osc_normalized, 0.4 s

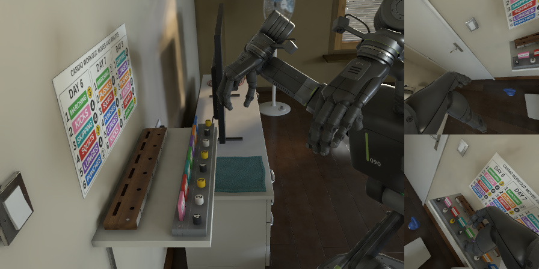R 463 -255 1105, 10 -3 -99, 98 -18 10, 38, tips 15 20 124, 24 73 125, 6 73 125, -10 40 66, -22 39 59. L 509 112 1177, 0 0 -100, -100 0 0, 96, tips 15 12 123, 21 -106 124, 4 -106 125, -13 -107 122, -28 -104 102. Base. Camera 1011 503 1501, -44 -77 -46, -85 52 -7

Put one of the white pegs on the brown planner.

[0.453, 0.166, -0.303, -0.021, -0.079, -0.138, 0.50, 0.003, 0.025, -0.006, -0.003, -0.019, -0.003, 0.000, -0.023, -0.006, 0.000, 0.000, 0.000, 0.000, 0.000, 0.000, 0.003, 0.000, -0.001, 0.000, 0.000, 0.000, -1.00, 0.000, 0.000, 0.000, 0.000, 0.000, 0.000, 0.000, 0.000, 0.000, 0.000, 0.000, 0.000, 0.000, 0.000, 0.000, 0.000, 0.000, 0.000]
